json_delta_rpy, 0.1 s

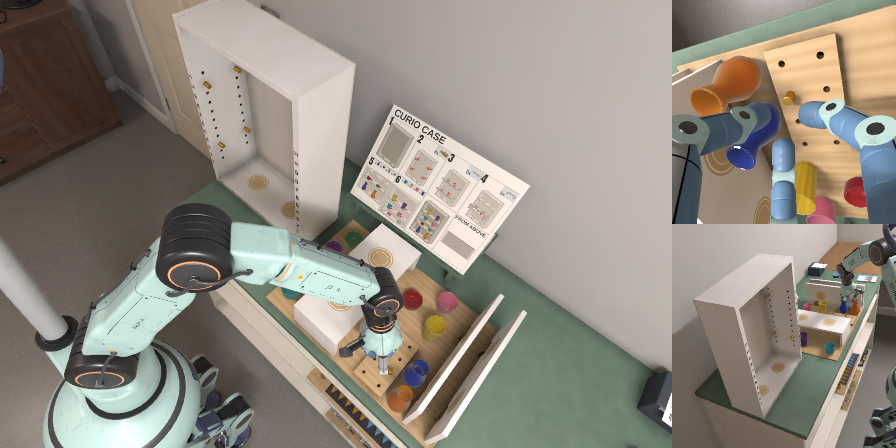R 369 -396 151, -5 -25 -97, 72 66 -20, 24, tips 0 -20 146, 18 10 147, -17 10 147. Base. Camera 57 -450 1071, 46 34 -82, 67 -74 7

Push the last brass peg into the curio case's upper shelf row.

{"arm": {"position": {"x": 6.8, "y": -8.2, "z": -11.2}, "rotation": {"roll": -0.2, "pitch": -1.8, "yaw": -1.3}}}
